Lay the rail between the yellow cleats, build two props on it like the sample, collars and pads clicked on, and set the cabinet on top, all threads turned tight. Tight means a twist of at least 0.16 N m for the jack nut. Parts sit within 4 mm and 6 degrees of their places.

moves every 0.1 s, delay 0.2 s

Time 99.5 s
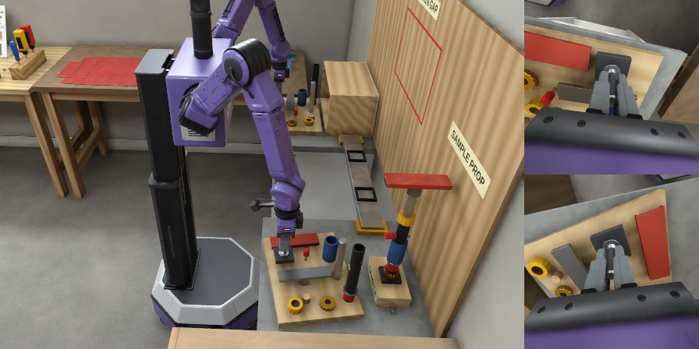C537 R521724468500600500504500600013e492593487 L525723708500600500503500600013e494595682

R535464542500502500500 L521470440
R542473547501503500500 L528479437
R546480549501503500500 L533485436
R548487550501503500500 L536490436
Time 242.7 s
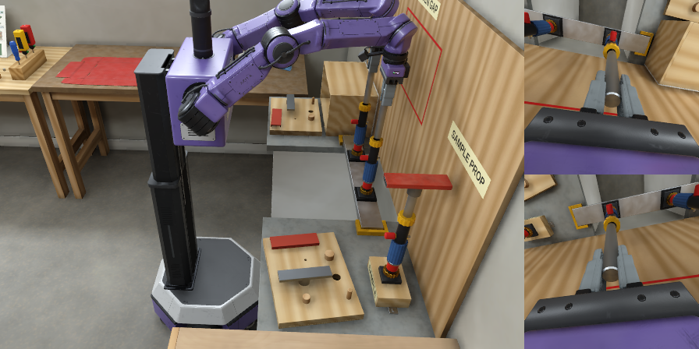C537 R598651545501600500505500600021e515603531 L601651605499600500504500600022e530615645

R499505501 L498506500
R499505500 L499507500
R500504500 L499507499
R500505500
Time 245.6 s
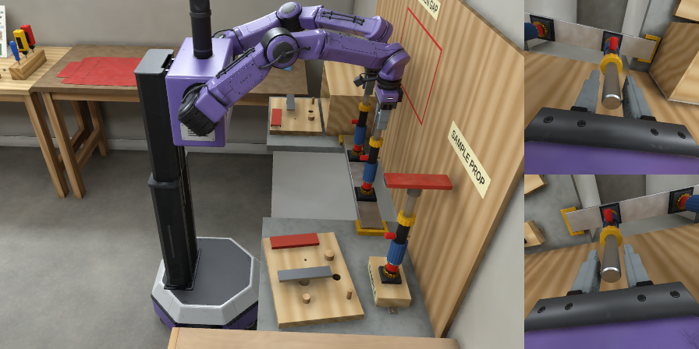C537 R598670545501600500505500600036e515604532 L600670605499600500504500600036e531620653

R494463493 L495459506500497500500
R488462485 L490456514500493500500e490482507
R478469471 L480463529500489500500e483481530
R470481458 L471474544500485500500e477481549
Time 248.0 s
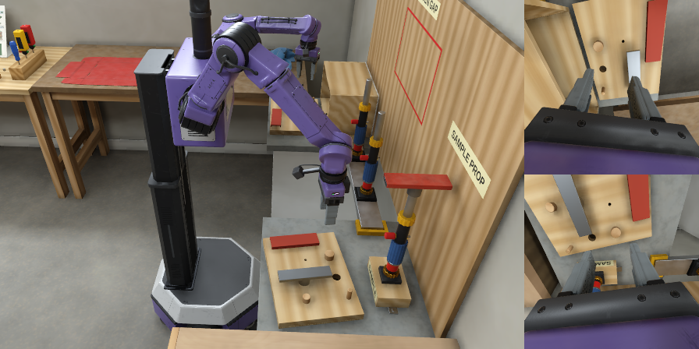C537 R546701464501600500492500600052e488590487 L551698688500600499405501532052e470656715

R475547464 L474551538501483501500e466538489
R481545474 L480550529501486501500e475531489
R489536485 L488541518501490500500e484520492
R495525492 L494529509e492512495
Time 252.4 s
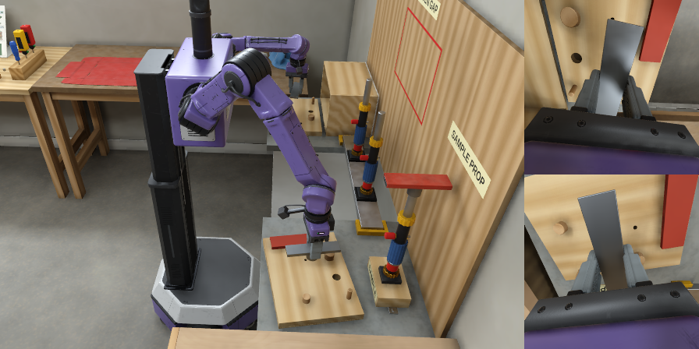C537 R541719458502600499488501599035e494599480 L546716697500600500402500520036e462668713

R529454546501504500500 L530452453499522500500
R529454547501504500500 L530453452499523500500
R530454547501505500500 L531453452499524500500
R530454547501505500500 L531454452499524500500
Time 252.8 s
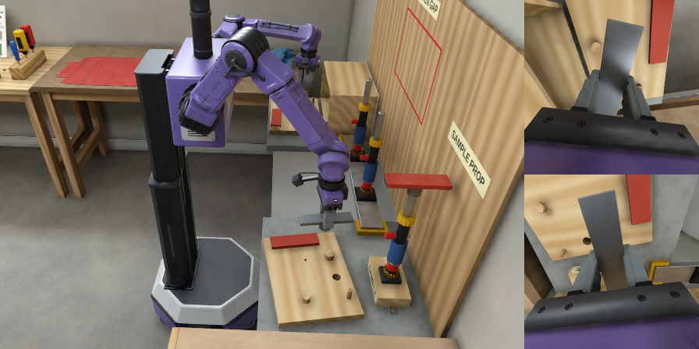C537 R552702474502600499492501600035e493590494 L556699681500600500411500545036e479643714

R530454546500505500500 L530454451499525499500
R529454546500505500500 L530454451499525499500
R529453546500504500500 L529454450500525499500
R529453546501504500500 L529454450500525500500
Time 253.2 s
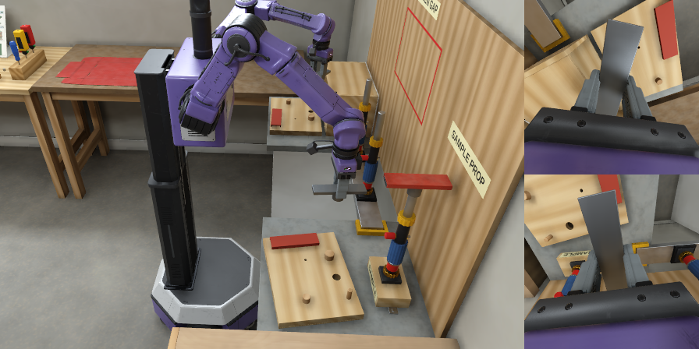C537 R562687489501600499498501600035e493586505 L566684666499600500427500568036e492625706

R529453546501504500500 L529454450499525499500e535470462
R529453546501504500500 L529454450499525499500e534475461
R529453546 L529455450499525499500e533479459
R529453546500503500500 L529456449500524500500e532481455
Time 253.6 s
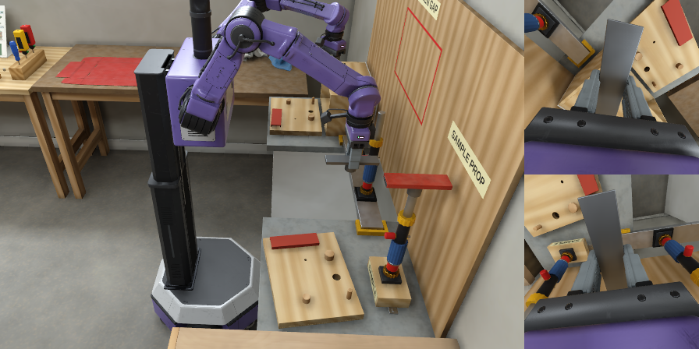C537 R570674502501600500502500600035e493585511 L574672652499600500445500584036e501615697

R529454547 L529457448500523500500
R530455547 L529458447499522500500
R531457548 L530460445499522499500
R532461549 L530464444499521499500
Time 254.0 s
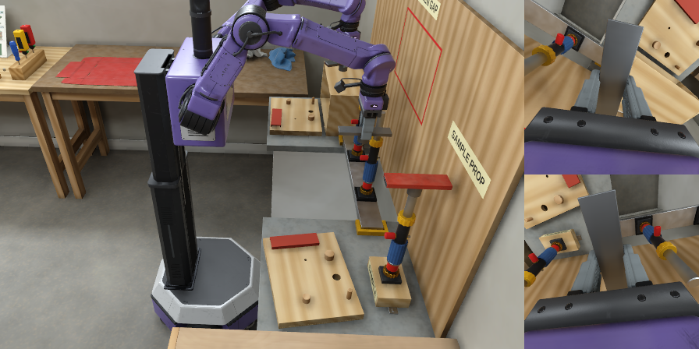C537 R580659517501600499505501600035e496586519 L583657636499600500469500595036e511609683

R533468551 L532471443500519499500e530503432
R533478552 L533481443500517499500e530512428
R529495547 L530498450500514499500
R523510537 L524513460500511499500
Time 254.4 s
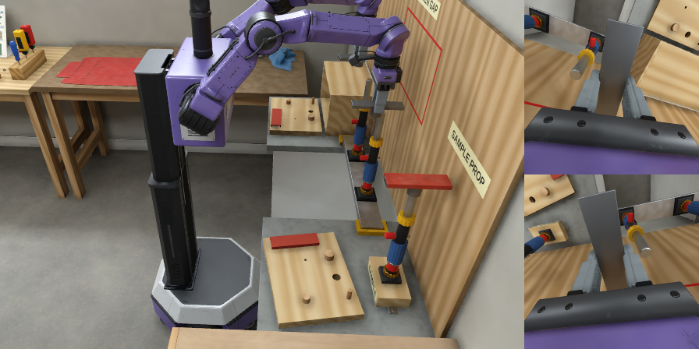C537 R590647533501600499505501600035e504592525 L593646618499600500492500600036e521606663

R514517524 L515519476
R507515512 L507517489500503499500
R501508505 L501510497
R499503501
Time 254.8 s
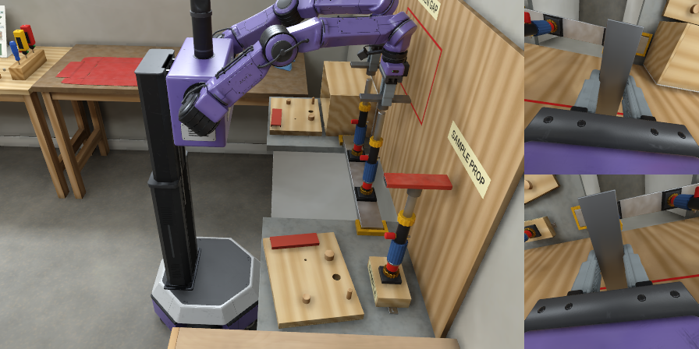C537 R598650544501600500505500600035e514601530 L601650605499600500503500600036e528612645

hold
hold
L500499500
hold
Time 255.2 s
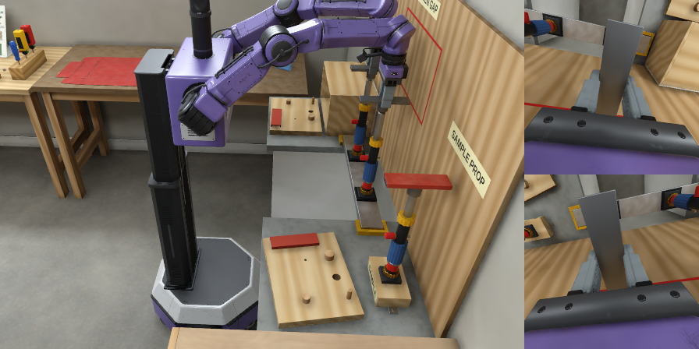C537 R598651545501600500505500600035e514602531 L600651605500600500504500600036e528613645

R499500500 L499500500
R499502501 L497502501
R500504501 L497504501
R500506501 L498505501
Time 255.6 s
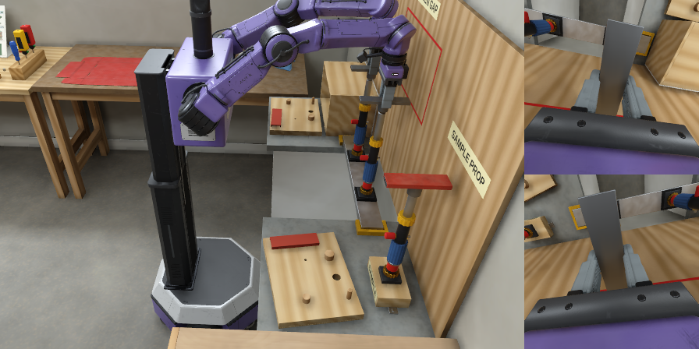C537 R598652545501600500505500600035e514602531 L601652605500600500504500600036e528613645

R500507500 L499506500
R499507500 L499507500
R499506500 L499507500
R499506500 L499507500
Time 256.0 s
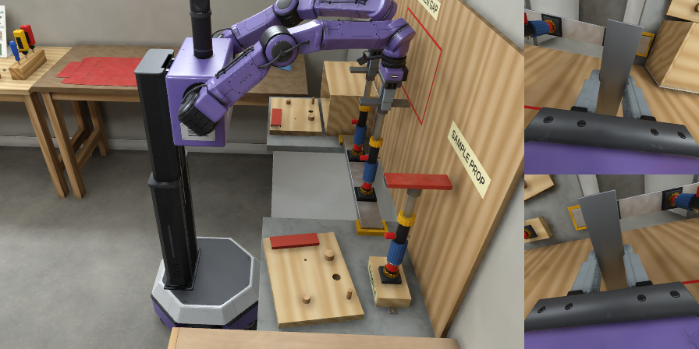C537 R598654545501600500505500600035e514602531 L600654605500600500504500600036e528613647

R499507500 L499507500
R500507500 L499507500
R500507500 L500507500
R500507500 L500506500
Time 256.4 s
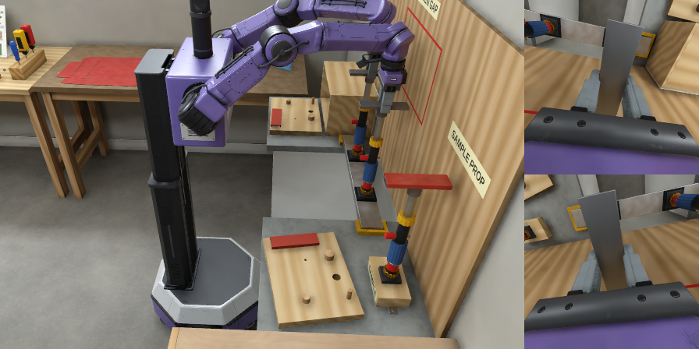C537 R598657545501600500505500600035e514602531 L600656605500600500504500600036e528613648

R499507500 L499506500
R499507500 L499506500
R499507500 L499507500
R499506500 L500507500
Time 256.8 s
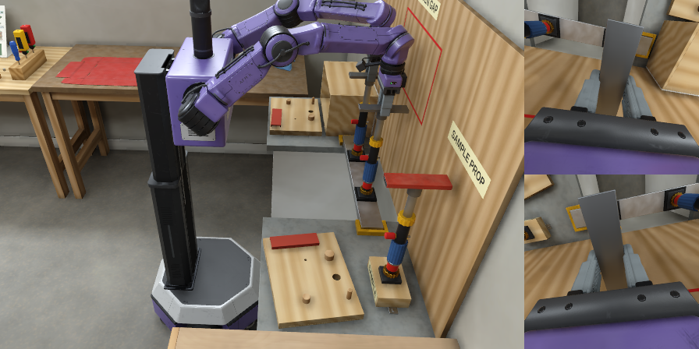C537 R598659545501600500505500600035e514602531 L600659605500600500504500600036e529614648

R499505500 L500506500
R499503500
hold
hold
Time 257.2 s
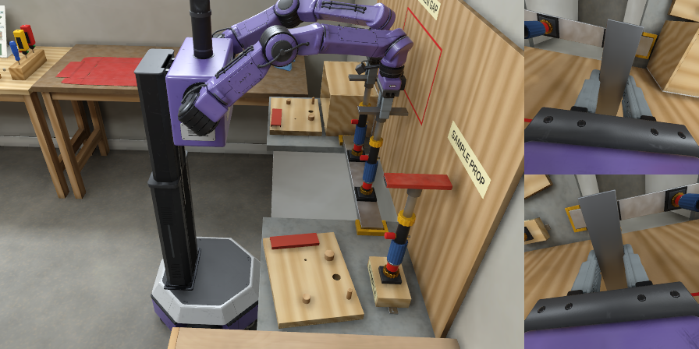C537 R598661545501600500505500600035e514602532 L600660605500600500504500600036e529614649

hold
R501500500 L501500500
hold
hold
hold
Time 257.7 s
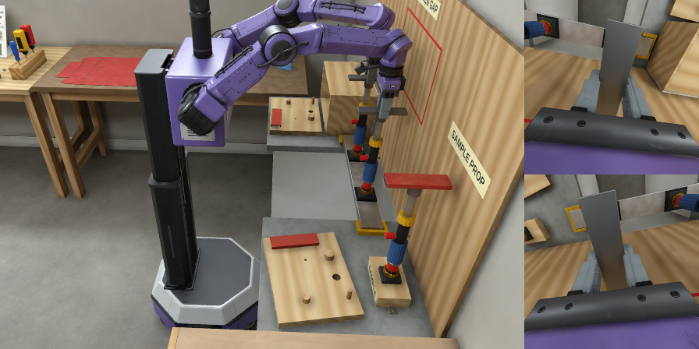C537 R598661545502600500505500600035e514602532 L600661605500600500504500600036e529614649

R500501500500500500515 L500501500500500500515
hold
hold
hold
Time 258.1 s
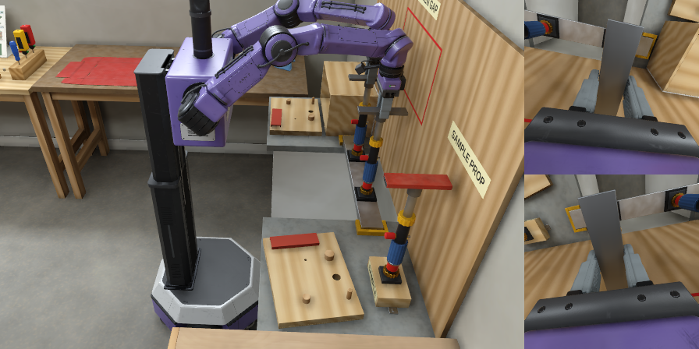C537 R598661545501600500505500600050e514602532 L600661605500600500504500600050e529614649

R500499500 L500499500
R500496500 L499496500
R499492500 L499492500
R498482498 L497482501500502500500
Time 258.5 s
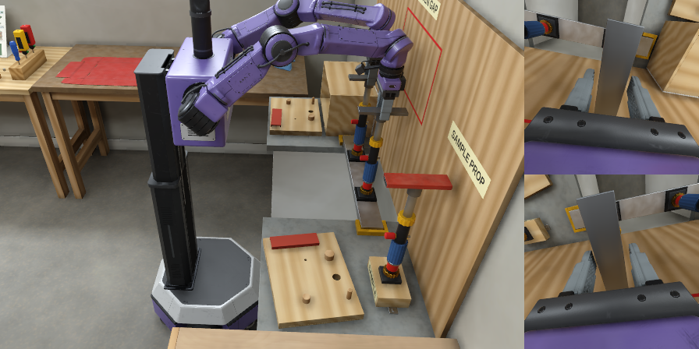C537 R598661545501600500505500600050e514602532 L600661605500600500504500600051e529614649

R495472495 L494472504500503500500
R486467485 L483466512500507500500
R474469472501499500500 L470466523500511500500
R462481460 L459475534500515500500e475481555
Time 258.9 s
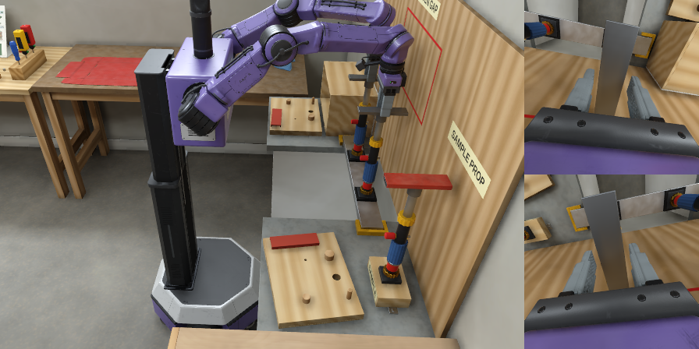C537 R598657544501600500505500600050e514601531 L600656605500600500505500600051e528612648

R455496454500498500500 L451486542500517500500e471488566
R453513452500498500500 L449500547500520500500e469499571
R455526453499497500503 L451511549500522501500e467508570
R458537456500497501500 L454521550500523501500e467517566
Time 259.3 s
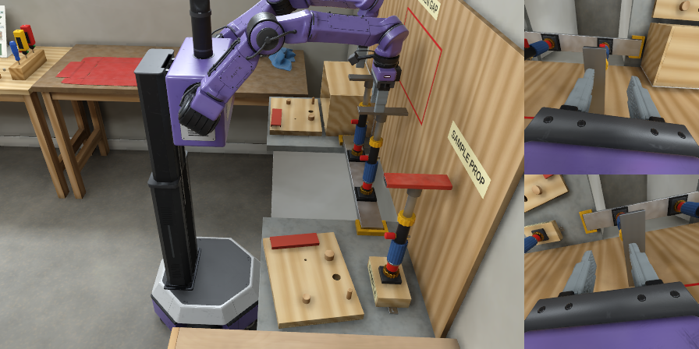C537 R588649534502600500504499600050e503591526 L589648614500600500519500598051e521606663

R460543459500496501500 L456527549500524501503e468524562
R462548462500496501500 L458532547500524501500e468531557
R462551465499496500500 L460535545501525501500
R463553467499496500500 L462538543501525501500
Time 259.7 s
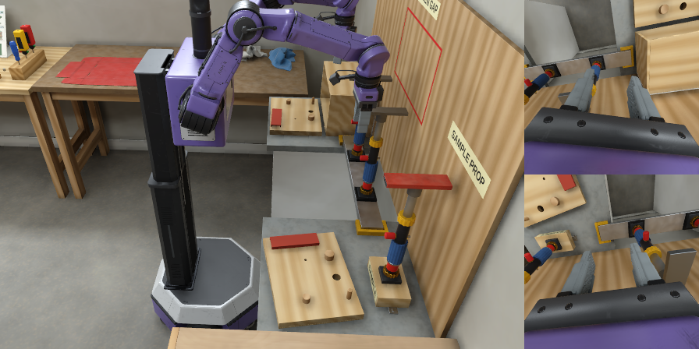C537 R572661518502600501500499600053e490582518 L572654632500600499545500589053e508613689

R464554469499497500504 L464540542501525501500
R464555470500497500500 L466542540500525501500
R464556471500497500500 L467543539500525501503
R463556472500496500500 L468545538500525500500
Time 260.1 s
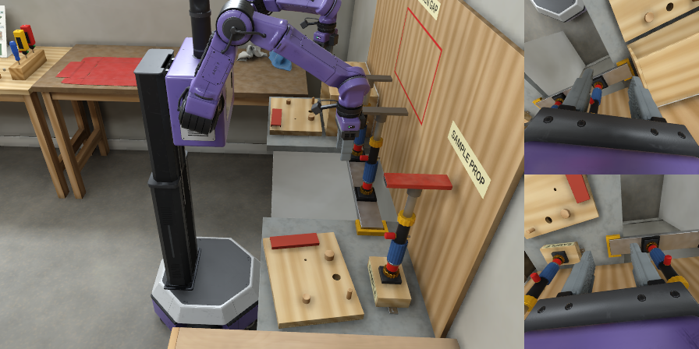C537 R562676508502600500496500600057e487581514 L562664644500600500565500576054e500621701

R463557474499496500504 L468546537501525500500
R463557475499496500500 L468547536501524500500
R463557475 L468549535501524501503
R463557475500497500500 L468551534500524501500
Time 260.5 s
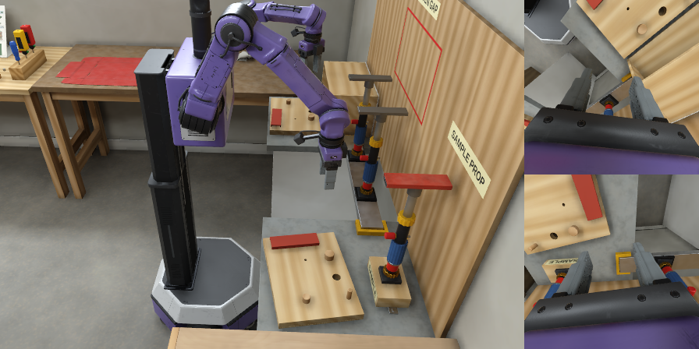C537 R550694499502600500492500600061e488583508 L552678657500600499584500555057e488636711

R463557476 L467553533500524500500
R467554479500498500500 L466554531500524500500
R472550483 L465554529501523500500e445537497
R482540489499499500500 L464556526501521500500
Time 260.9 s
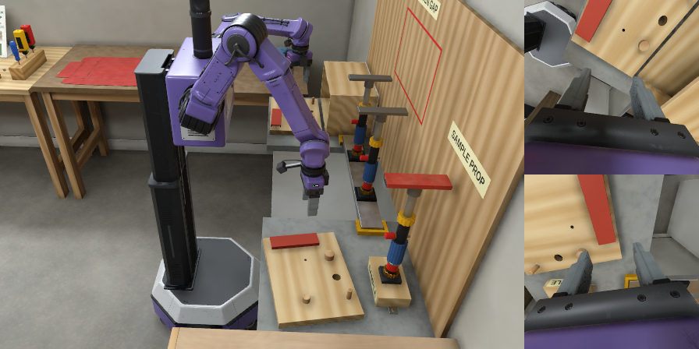C537 R539713491502600500489500599061e494587501 L541694668500600499595500530060e472650715

R490528494 L464557523501520500500
R496516498 L467555517500517500500
L472551511500514500500
L480540505500509500500
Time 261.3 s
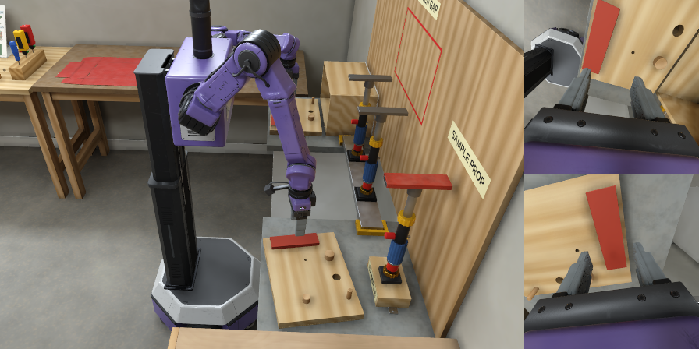C537 R531728487502600500488500599061e502595495 L529714678500600500600500504060e450664713

L489528502
L496515500500502500500
L499507500
hold
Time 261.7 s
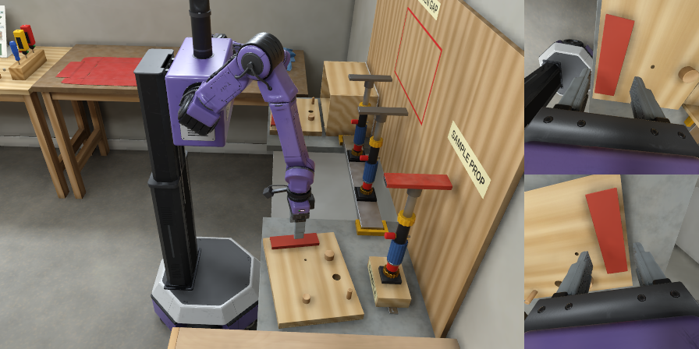C537 R531729487502600500488501599061e502595495 L523727680500600500600500494060e444668710

hold
hold
R499504499 L500503501
R499509499 L500509501e500505498
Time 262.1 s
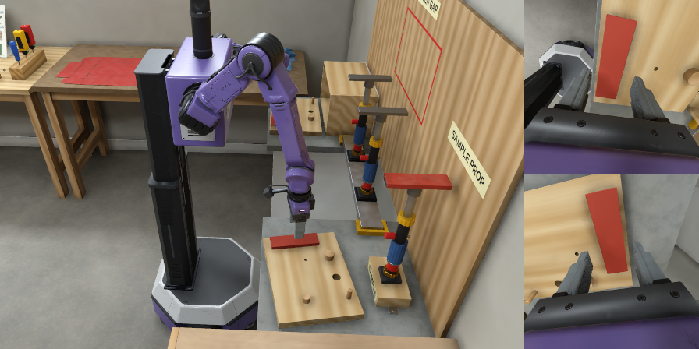C537 R531729487502600500488501599061e502595495 L523728680500600499600500493060e444668710

R498519499 L500520502
R499528500 L500529501
R499531500 L500532501
R500529500 L500530501
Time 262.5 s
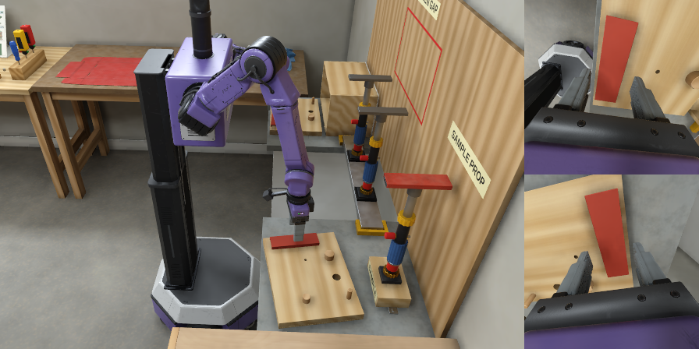C537 R531734487502600500488500599061e506599494 L522733681500600499600500493060e444669709

R500521500 L500522500
R500514500 L500515500
L500508500
hold
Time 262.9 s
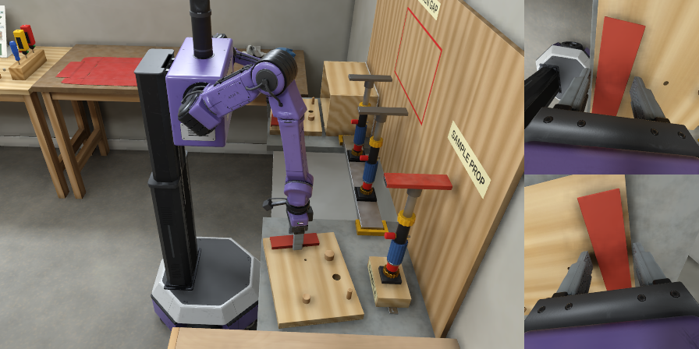C537 R531742487501600500488500599061e511605493 L523741681500600499600500493060e445670710

hold
R500500500500500500460 L500500500500500500460
R500500500500500500460 L500500500500500500460
R500500500500500500460 L500500500500500500460
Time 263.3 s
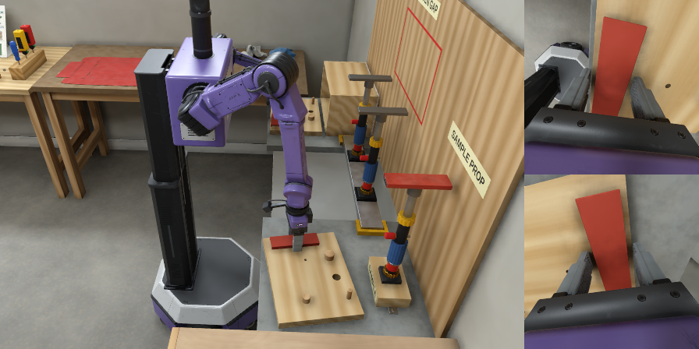C537 R531742487502600500488500599061e511606493 L523742681500600499600500493057e446670710

R500500500500500500490 L500500500500500500490
R500500500500500500490 L500500500500500500490
R500500500500500500490 L500500500500500500490
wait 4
R500496499 L500495500e498502499
R500490500 L501489500e499501499
R502479501 L506477499500498500500e504497502
R505467505 L513466497500495500500e514491506
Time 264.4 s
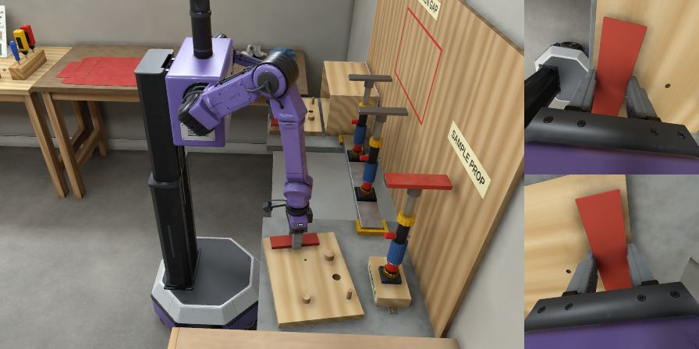C537 R531741487502600500488500599044e511605493 L523741681500600499600500493044e445670710

R512455510 L524456493500490500500e528482512
R520447515500501500500 L534449489500486500500e541475515
R526444520 L539445484500483500500e550468515
R530443523500502500500 L541443481500481500500e556464511
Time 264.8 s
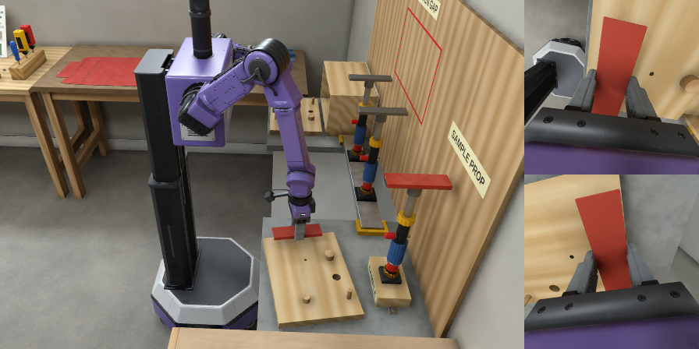C537 R533731488502600500488501599044e506599495 L527731680500600500600500500044e449668711

R533444524500502500500 L540442478500480500500
R534444525501503500500 L538441476500478500500
R535444525501503500500 L537441474500477500500
R535445526501503500500 L536441472500476500500
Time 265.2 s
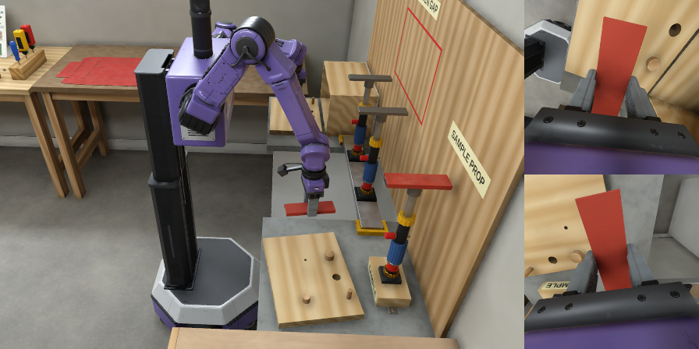C537 R543713495502600499490501599044e497589503 L540713674500600500598500521044e465657715

R535445526500503500500 L535442471500476500500
R535445526500503500500 L534443470499475500500
R535445526500503500500 L533445469499475500500
R534445526501503500500 L532446468500475500500
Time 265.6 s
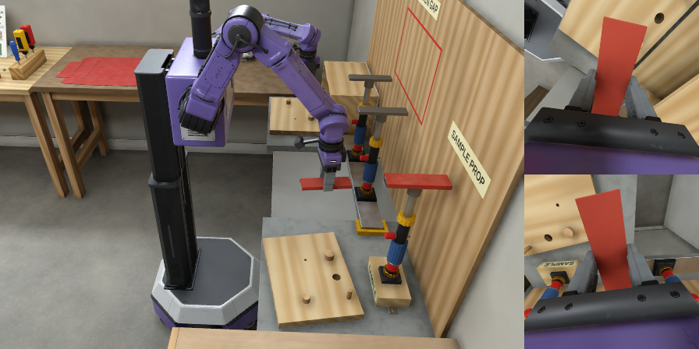C537 R554695504502600499493501600044e492584510 L552694665500600500589500546044e482643714

R534445527501503500500 L532447466500475500500
R534446527501503500500 L532448464500475499500
R535446528500503500500 L533449462500475499500
R535447528500503500500 L534450461500475499500
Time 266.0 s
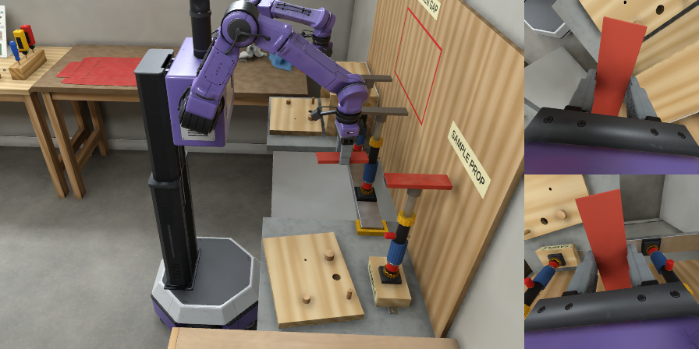C537 R565677512502600500497500600044e490583515 L562677655499600500573501569044e494627706

R535448531500503500500 L535451459499475500500e530461453
R536450532500503500500 L535454456499475500500e529466449
R538454536501503500500 L536457453499476499500e529471445
R539460540 L537461450500477499500e529475438
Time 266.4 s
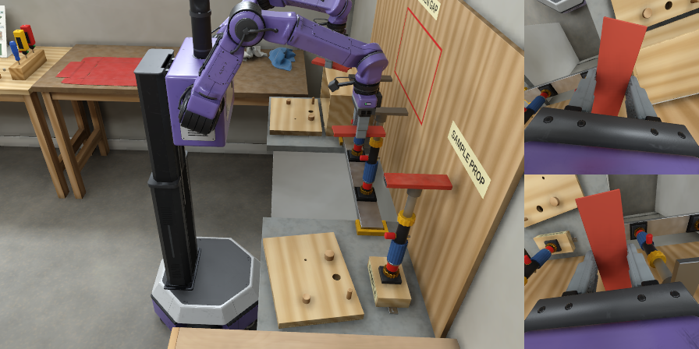C537 R577660521502600500501500600044e494584520 L573661642499600500550501586044e504612693

R540473545501502500500 L539467448500478499500e530482433
R540487547500502500500 L541474446500479499500e531491429
R534505542500502500500 L542486444500481499500e532502426
R526518533 L542498445500482499500e533514427
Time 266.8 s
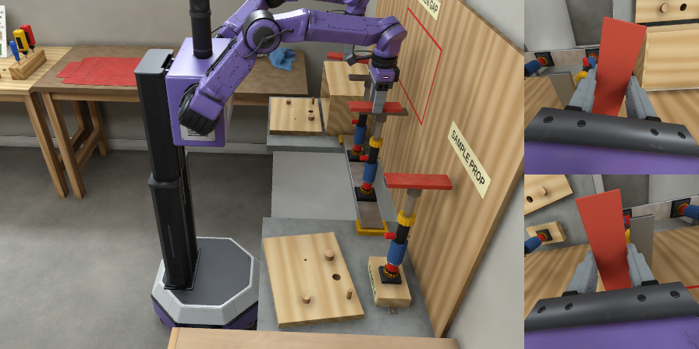C537 R589648534501600500503500600044e503591525 L585648626499600500526501596044e514603673

R516522520 L535513453500486500500e528521439
R508518510 L526523463500490499500
R502510503 L515525478500494499500
L507521490
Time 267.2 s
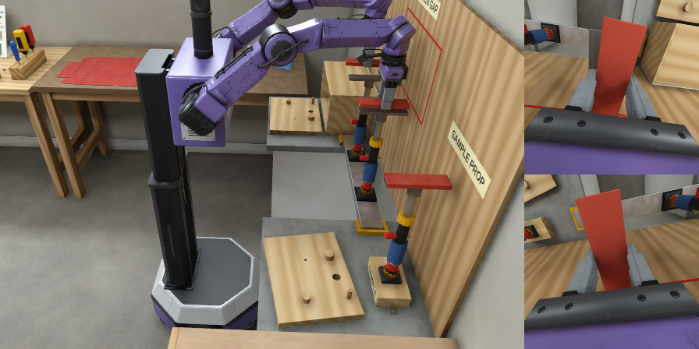C537 R598652544501600500505500600044e514601530 L598648609499600500508500600044e524606650

L503513499
hold
hold
hold
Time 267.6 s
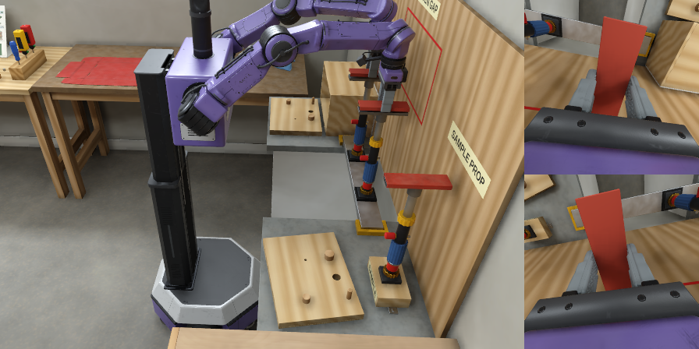C537 R598654545501600500505500600044e514602531 L600654605500600500504500600044e527610644

hold
hold
R500501501 L499501501
R501503501 L498503500500499500500
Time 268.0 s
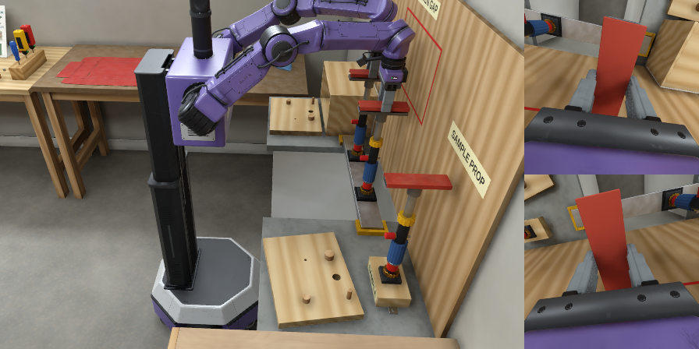C537 R598654544501600500505500600044e514602531 L601654605500600500504500600044e527610644

R501505501 L498504500
R501505500 L499504500
R500505500 L500504500
R500505500 L500504500
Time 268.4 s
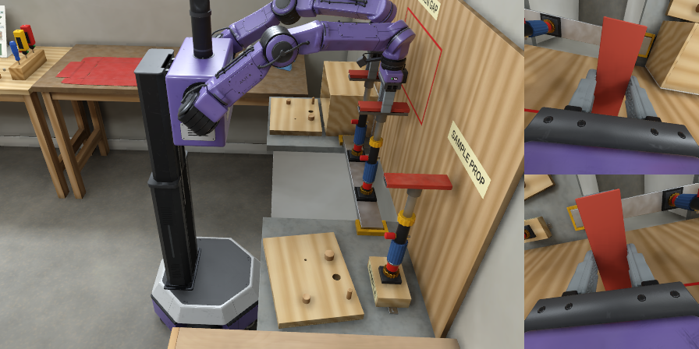C537 R598655545501600500505500600044e515602531 L600655605500600500503500600044e527610645

hold
R500502500
hold
L499500500
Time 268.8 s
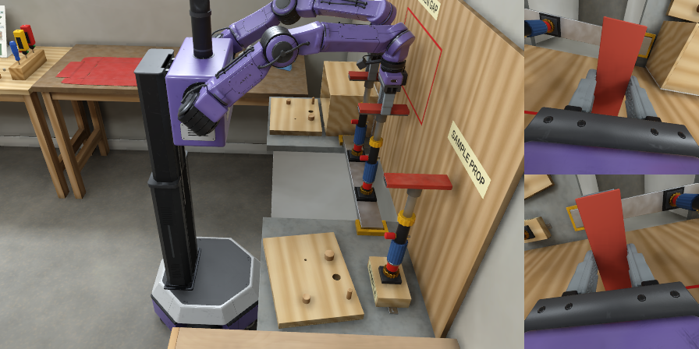C537 R598657545501600500505500600044e515602531 L600657605500600500503500600044e527610645

hold
hold
L500499500
hold
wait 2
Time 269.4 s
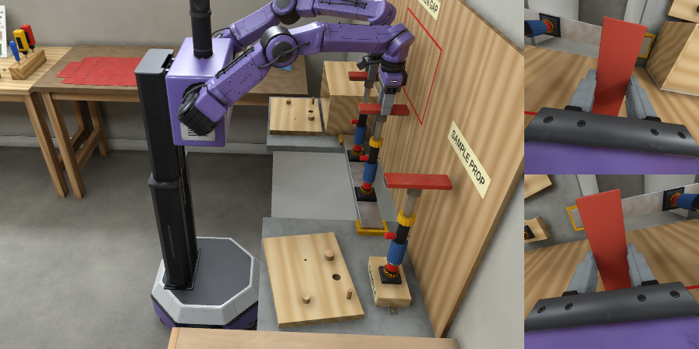C537 R598657545501600500505500600044e515602531 L600657605500600500503500600044e527610645

hold
R499501500 L499501499
R499502500 L498503499
R499504500 L498505499
R499506500 L499506499
R499508500 L499507499
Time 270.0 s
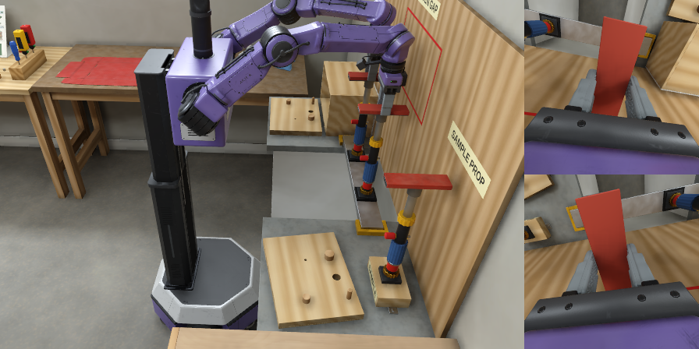C537 R598657545501600500505500600044e514602531 L600657605500600500503500600044e527610646

R500510500 L500509500
R501512500 L501512500
R502515500 L502514500
R503517500 L503516500
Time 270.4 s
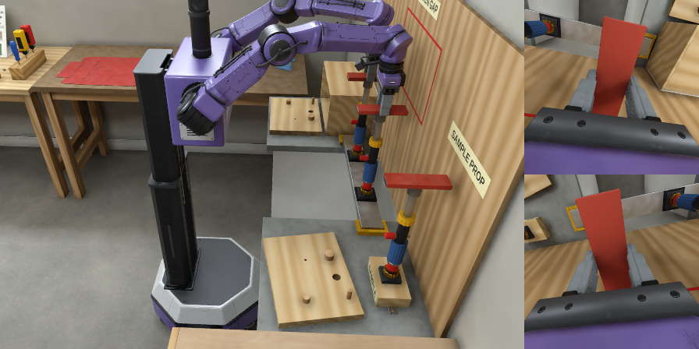C537 R597658545502600500505500600044e514602531 L599657605501600500503500600044e527609646

R504519500 L503519500
R504521500 L504521500
R505524500 L505524499
R505526500 L506526499
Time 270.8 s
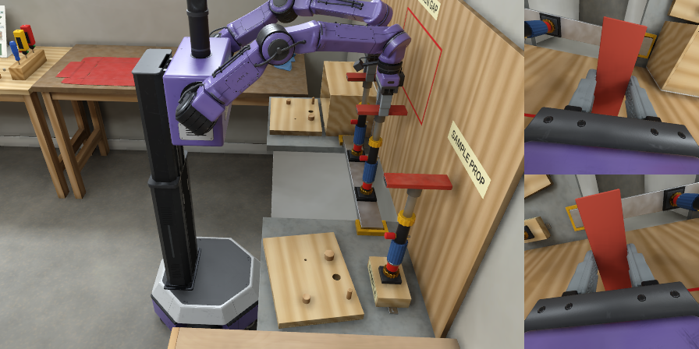C537 R597658545503600500505500600044e514601531 L598658605502600499503501600044e526609646

R507504500500500502500 L507504499500500502500
hold
hold
hold
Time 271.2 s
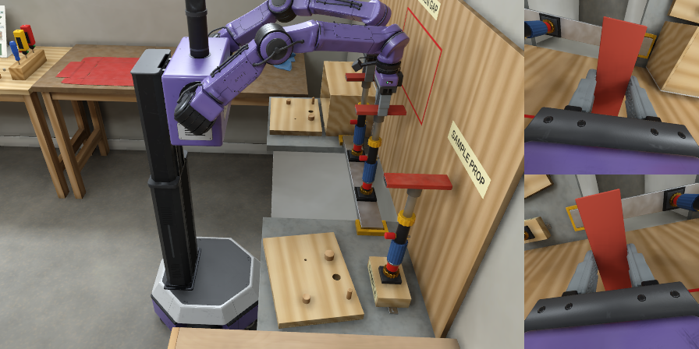C537 R597658545503600500505500600044e514602531 L599658605502600499503501600044e526609646

hold
hold
hold
hold
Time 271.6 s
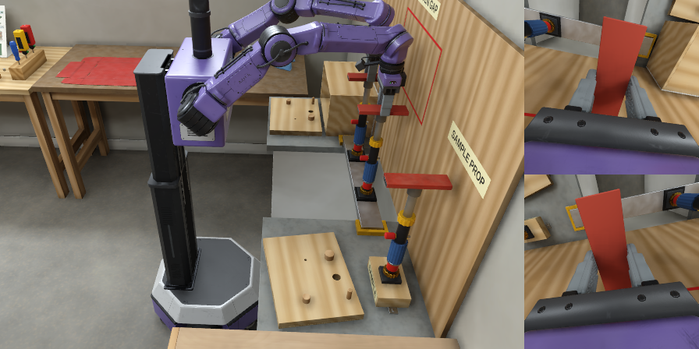C537 R598658545502600500505500600044e514602531 L599658605501600499503501600044e526609646

hold
hold
R501500500 L501500500
hold
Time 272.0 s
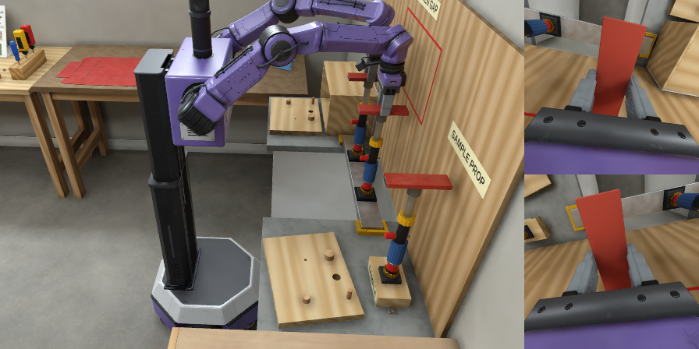C537 R598658545502600500505500600044e514602531 L600658605501600499503501600044e526609646

hold
hold
hold
hold
